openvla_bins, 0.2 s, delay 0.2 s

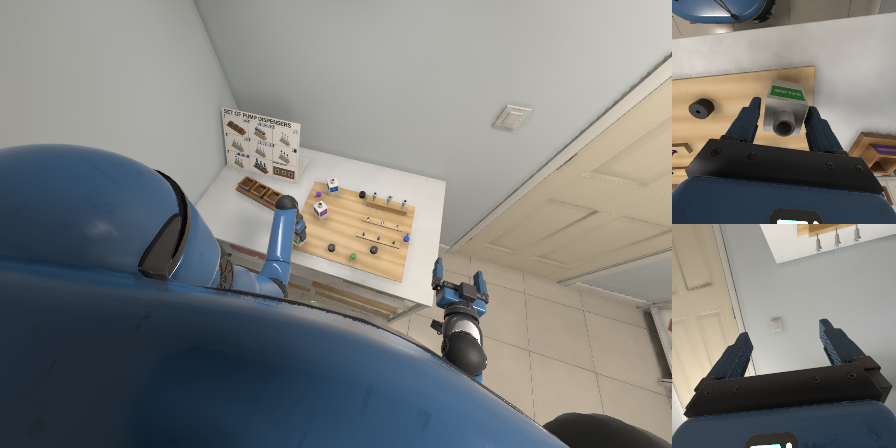R 331 125 608, 35 -60 72, -93 -32 18, 94. L -170 44 972, 0 48 87, -83 -49 27, 62. Base. Camera 953, 0 -48 -88

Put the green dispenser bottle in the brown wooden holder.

128 128 128 128 128 128 255 128 129 128 128 128 128 51 128 128 128
